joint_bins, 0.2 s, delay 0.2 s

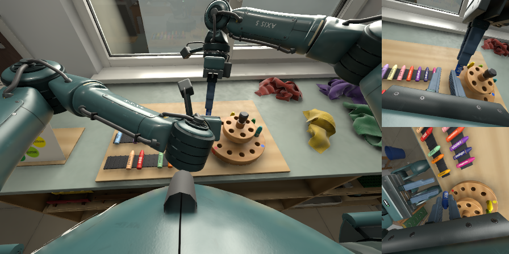R joints 100 23 -94 78 -55 102 -19, 434 -74 195, -46 10 -88, 86 -20 -47, 14. L joints 89 10 -95 129 33 -105 105, 397 -35 174, 82 -13 -56, -15 -99 1, 21. Torso joints 282. Base. Head -3 49. Camera 108 -4 467, 66 -3 -75, -5 -100 0

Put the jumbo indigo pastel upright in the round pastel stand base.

139 153 124 155 120 122 152 21 124 136 137 116 152 139 116 50 127 128 128 128 128 128
